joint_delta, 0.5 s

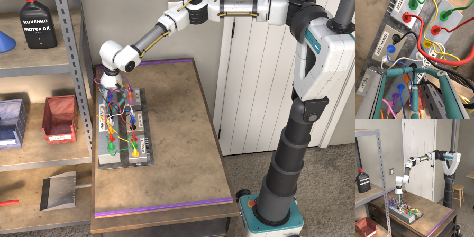R joints 87 23 -108 59 92 -65 37, 766 -215 112, 14 0 -99, 99 -1 14, 6, tips 0 -14 199, 5 4 199, -6 4 199. Torso joints 544. Base. Camera 682 1005 1229, -12 -71 -70, -99 15 2

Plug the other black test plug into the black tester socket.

R477491501477495514491496t500511497i486491494m514491494 B500500500
